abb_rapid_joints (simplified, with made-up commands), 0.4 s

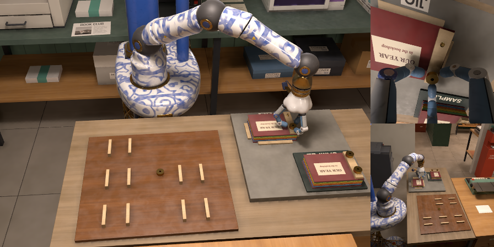R joints -41 51 19 67 -17 65 -9, 429 457 62, 1 0 -100, 35 94 0, 33, tips 0 -25 133, 22 12 133, -21 12 132. Torso joints 573. Base. Camera 1400 -70 995, -74 12 -66, 16 99 0
MoveAbsJ [-41.1,51.0,19.0,66.5,-16.7,64.8,-8.7], v10, fine, tool0;
g_MoveTo 33.4;
Set_thumb [0.0,-24.7,133.0];
Set_index [21.7,12.3,132.7];
Set_middle [-21.3,12.1,132.4];
Set_torso [573.4];
Set_base [0.0,0.0,0.0];

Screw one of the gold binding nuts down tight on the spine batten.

MoveAbsJ [-35.7,53.2,30.0,66.1,-26.2,67.0,-58.3], v150, fine, tool0;
g_MoveTo 33.0;
Set_thumb [0.0,-24.6,133.0];
Set_index [20.9,11.9,132.7];
Set_middle [-21.8,12.2,132.0];
Set_base [-0.1,-0.1,0.0];
